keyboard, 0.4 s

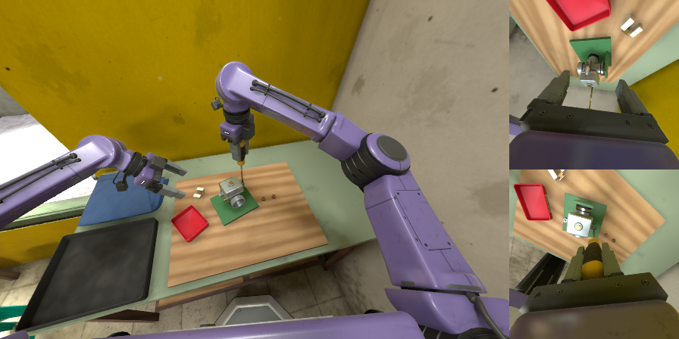R -45 362 400, 0 100 0, 54 0 84, 30. L -241 441 343, 63 76 14, -21 0 98, 85. Base. Camera 639, 0 74 67, 100 0 0

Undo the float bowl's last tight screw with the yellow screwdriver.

R> a1 s1 e51 x30
